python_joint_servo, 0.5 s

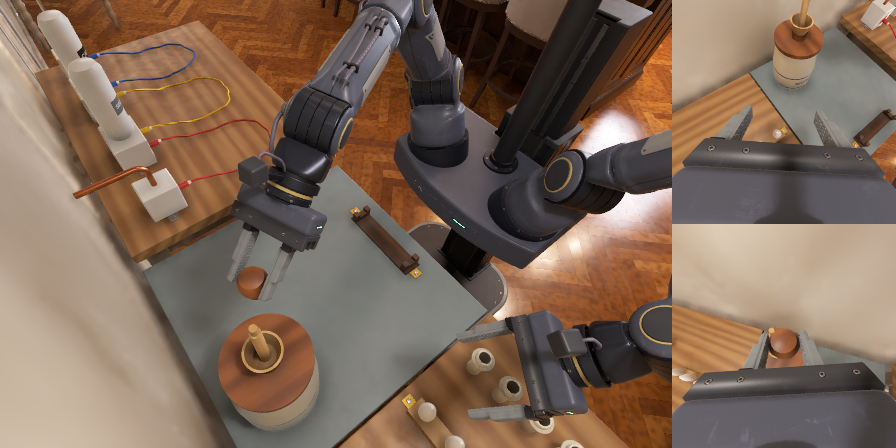R joints -32 47 -6 57 -22 37 11, 701 57 398, 70 29 -65, 38 -93 0, 42. L joints 46 12 28 97 22 46 -77, 519 314 318, 55 -45 -71, -63 -77 0, 90. Torso joints 510. Base. Camera 754 300 858, -36 -45 -82, -80 60 2
right.servo_j([-0.551, 0.813, -0.103, 0.988, -0.385, 0.648, 0.199])
right.gripper.move(0.042)
left.servo_j([0.806, 0.214, 0.487, 1.685, 0.377, 0.805, -1.348])
left.gripper.move(0.090)
torso.move(0.510)
base.move(0.000, 0.000, 0.000)

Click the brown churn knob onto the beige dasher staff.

right.servo_j([-0.549, 0.982, -0.070, 0.733, -0.367, 0.727, 0.159])
right.gripper.move(0.032)
left.servo_j([0.806, 0.212, 0.487, 1.687, 0.377, 0.804, -1.347])
